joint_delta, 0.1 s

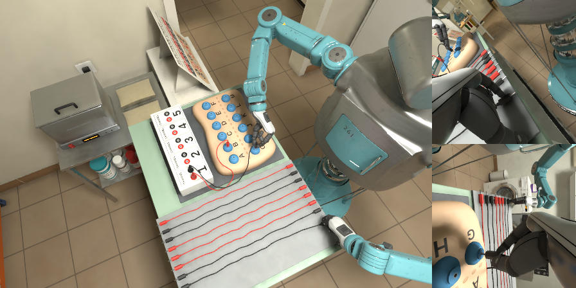R joints 74 86 -83 132 108 -32 -88, 391 -226 966, 57 18 -80, -25 97 4, 0, tips 16 37 124, 16 57 126, 6 45 62. L joints 32 50 -35 118 86 -81 -54, 353 186 878, 0 1 -100, 17 99 1, 51, tips 15 -2 125, 15 -92 125, 6 -44 74. Torso joints 304. Base. Camera 757 87 1896, -22 -39 -89, -83 56 -3

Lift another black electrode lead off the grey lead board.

R500499500499500501500500t503520493i503479491m500500500 L501499500500500500501499t500500500i500501500m500500500 B500500500
